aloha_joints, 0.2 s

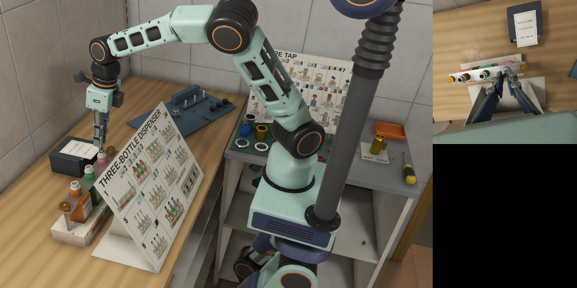R joints -43 31 -45 95 29 55 159, 571 100 1059, 16 5 -99, 17 -98 -2, 11. Torso joints 392. Base. Camera -11 902 1722, 23 -79 -57, -95 -32 7
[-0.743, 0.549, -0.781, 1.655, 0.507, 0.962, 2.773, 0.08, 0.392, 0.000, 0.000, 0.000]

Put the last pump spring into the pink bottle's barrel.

[-0.737, 0.556, -0.775, 1.656, 0.512, 0.960, 2.763, 0.00, 0.392, 0.000, 0.000, 0.000]
